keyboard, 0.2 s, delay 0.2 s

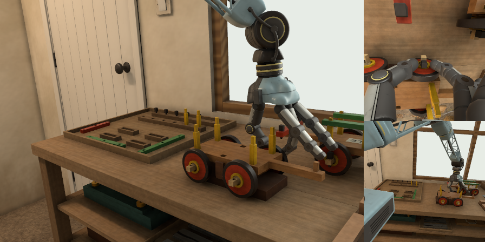R 208 290 773, 6 100 -6, 71 -9 -70, 23, tips 0 -24 176, 30 123 158, 0 22 178, -30 121 160. Camera 1181, -2 26 97, 100 6 0

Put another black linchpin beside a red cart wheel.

> d2 r14 w2
